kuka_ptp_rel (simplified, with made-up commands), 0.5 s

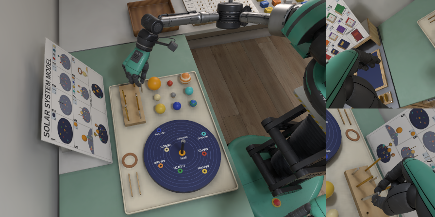R joints 58 57 -33 82 78 -71 -21, 605 -353 144, 0 0 -100, 85 53 0, 0, tips 15 37 124, 17 54 126, 6 44 70, -10 41 63, -21 39 56. L joints 71 76 -25 136 81 -100 52, 404 252 320, 0 0 -100, -100 -1 0, 96, tips 15 12 123, 21 -106 124, 4 -106 125, -12 -107 122, -28 -104 102. Torso joints 203. Base. Camera 717 257 911, -17 -52 -84, -94 34 -2

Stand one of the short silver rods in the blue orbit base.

R: PTP_REL {A1 -3.69, A2 0.23, A3 -5.18, A4 21.62, A5 -14.32, A6 1.53, A7 29.63}
L: PTP_REL {A1 0.07, A2 -0.05, A3 0.01, A4 -0.01, A5 0.02, A6 -0.08, A7 0.01}
